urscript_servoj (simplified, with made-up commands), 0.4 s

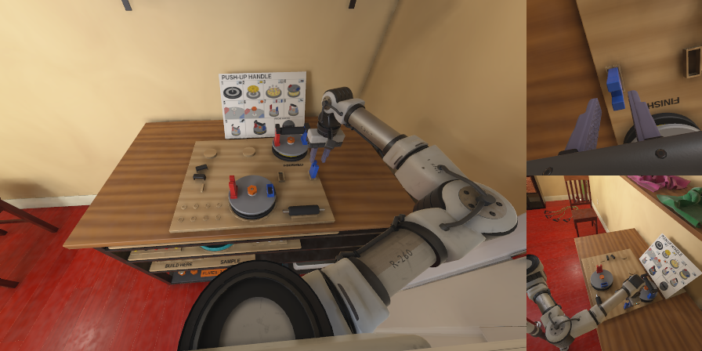R joints 75 98 -86 94 -81 93 19, 718 -246 113, -1 1 -100, 0 100 1, 33. Torso joints 600. Base. Head -4 49. Camera 248 -6 569, 66 -5 -75, -7 -100 0
servoj([1.3010, 1.7066, -1.5055, 1.6319, -1.4222, 1.6310, 0.3379])
rq_move(177)
set_torso([0.600])
set_base([0.000, 0.000, 0.0000])
set_head([-0.0709, 0.8478])

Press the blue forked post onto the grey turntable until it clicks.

servoj([1.3012, 1.6872, -1.5283, 1.6452, -1.4463, 1.6079, 0.3472])
